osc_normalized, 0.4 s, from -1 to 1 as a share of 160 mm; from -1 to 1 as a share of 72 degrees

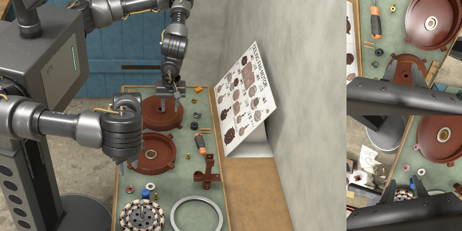R 370 -68 141, -1 0 -100, 56 83 -1, 44. L 413 264 144, 0 -1 -100, -94 -33 1, 39. Base. Camera 761 -950 1294, -19 70 -69, 95 30 4

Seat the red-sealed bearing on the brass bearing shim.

[0.002, 0.031, -0.348, 0.002, -0.001, -0.072, 0.20, 0.088, 0.557, 0.110, 0.000, 0.000, 0.000, 0.30, 0.000, 0.000, 0.000]
